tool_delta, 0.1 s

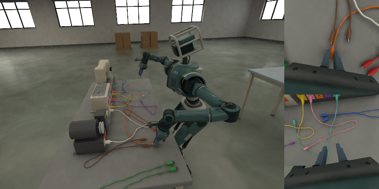R -40 500 1482, -36 93 -11, -28 0 96, 29. L 58 656 658, -34 94 1, 4 1 100, 13. Base. Camera 672, -1 45 90, 100 3 0

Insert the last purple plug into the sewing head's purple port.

R500500500 L500500500500500500511 B500500500
